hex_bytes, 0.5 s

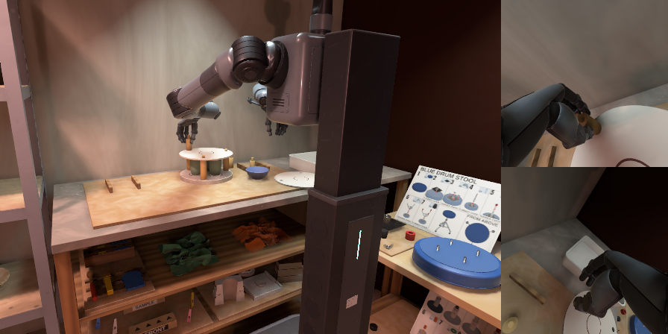R 123 223 1547, 0 100 0, 81 0 59, 31, tips 16 23 123, 26 71 125, 6 70 125, -15 71 121. L -290 261 1488, -3 100 2, 77 4 -63, 19, tips 16 -30 123, 25 -65 125, 6 -65 124, -14 -59 121. Base. Camera 1240, 1 25 97, 100 -2 0

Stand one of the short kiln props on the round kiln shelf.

800800800800800800AC9800800800800800800800800800800800800804800815800800800F4A800800800800800800800800800800800800800800800
